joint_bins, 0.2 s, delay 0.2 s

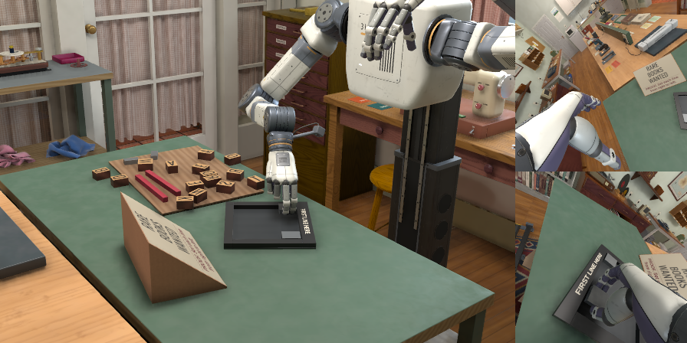R joints 28 31 -59 116 35 -65 9, 413 -9 32, 0 0 -100, 55 83 -1, 31, tips 14 23 125, 23 70 125, 6 70 125, -10 43 56, -22 42 51. L joints 115 70 -72 108 88 -98 37, 478 346 500, 0 0 -100, -100 0 0, 96, tips 15 12 123, 21 -106 124, 4 -106 125, -13 -107 122, -28 -104 102. Torso joints 798. Base. Camera 1408 1172 744, -56 -74 -37, -80 60 1

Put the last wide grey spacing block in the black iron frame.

128 128 128 127 128 129 128 46 127 121 128 128 130 129 127 131 130 128 128 128 128 128 128 128 128 128 128 128 128 128 255 128 128 128 128 128 128 128 128 128 128 128 128 128 128 128 128 128 128 128
